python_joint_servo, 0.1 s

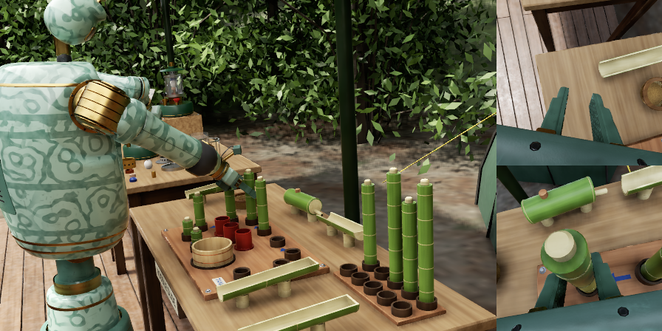R joints 60 -5 -83 62 35 -93 -63, 591 27 122, 71 -17 -68, -24 -97 0, 31. L joints 116 70 -119 128 97 -107 -36, 425 389 288, 30 37 -88, 79 -62 1, 28. Torso joints 374. Base. Camera -401 -1567 660, 51 83 -23, 84 -54 -8
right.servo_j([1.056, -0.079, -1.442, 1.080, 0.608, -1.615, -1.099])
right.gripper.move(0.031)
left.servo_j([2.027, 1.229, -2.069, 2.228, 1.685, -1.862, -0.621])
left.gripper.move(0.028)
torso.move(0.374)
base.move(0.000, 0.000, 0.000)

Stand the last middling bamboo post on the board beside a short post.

right.servo_j([1.054, -0.075, -1.443, 1.080, 0.607, -1.603, -1.099])
right.gripper.move(0.045)
left.servo_j([2.028, 1.229, -2.069, 2.227, 1.686, -1.863, -0.621])
